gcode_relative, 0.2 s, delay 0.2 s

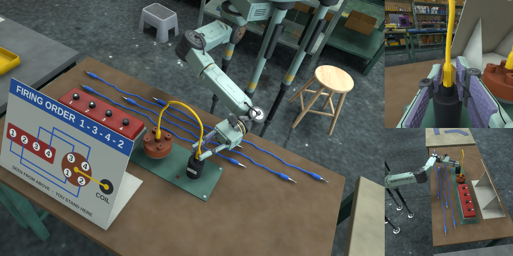R 624 598 984, 95 30 -6, 30 -96 0, 24. Base. Camera 940 1063 1742, -33 -56 -76, -92 36 13

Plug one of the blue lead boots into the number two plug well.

G91 G1 X-13.0 Y-2.6 Z4.2 A1.0 B0.2 C4.0 S23.5
